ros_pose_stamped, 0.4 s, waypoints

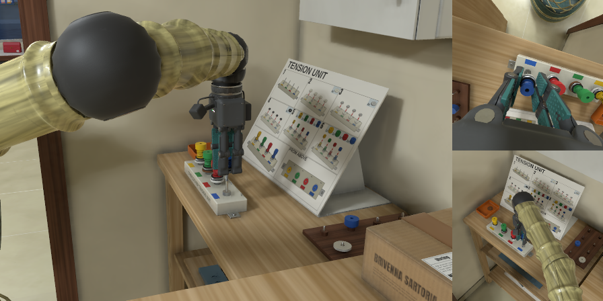R 653 144 63, 1 0 -100, -37 93 0, 27. Camera 701 -866 443, -5 94 -33, 100 5 0
pose: {position: {x: 0.6533, y: 0.1443, z: 0.0634}, orientation: {x: -0.190, y: 0.982, z: -0.001, w: 0.003}}
gripper: {position: 0.0274}

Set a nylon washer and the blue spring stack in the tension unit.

pose: {position: {x: 0.6526, y: 0.1440, z: 0.0611}, orientation: {x: -0.190, y: 0.982, z: 0.000, w: 0.004}}
gripper: {position: 0.0246}
